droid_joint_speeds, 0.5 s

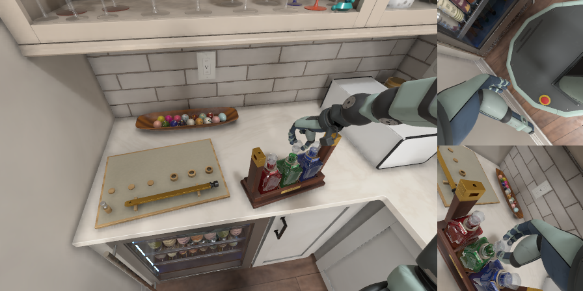R joints 165 31 -21 110 -8 -20 -50, 482 -374 1137, -1 -1 -100, 95 33 -1, 22, tips 12 20 104, 20 56 106, 5 54 105, -8 37 46. L joints 16 -2 -2 35 1 18 3, 27 189 481, -61 0 -79, -79 0 61, 81, tips 13 10 103, 18 -89 104, 3 -89 105, -11 -90 102. Torso joints 827. Base. Head -15 45. Camera 131 -23 1562, 68 -19 -71, -26 -96 0

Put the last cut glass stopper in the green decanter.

[-0.07, 0.08, -0.01, 0.02, -0.04, 0.08, -0.01, 0.91, 0.000, 0.000, 0.000, 0.000, 0.000, 0.000, 0.000, 0.000, 0.000, 0.000, 0.000, 0.000, 0.00, 0.00, 0.00, 0.00, 0.00, 0.00, 0.00, 0.00, 0.000, 0.000, 0.000, 0.000, 0.000, 0.000, 0.000, 0.000, 0.000, 0.000, 0.000, 0.000, 0.000, 0.000, 0.000, 0.000, 0.00, 0.00]
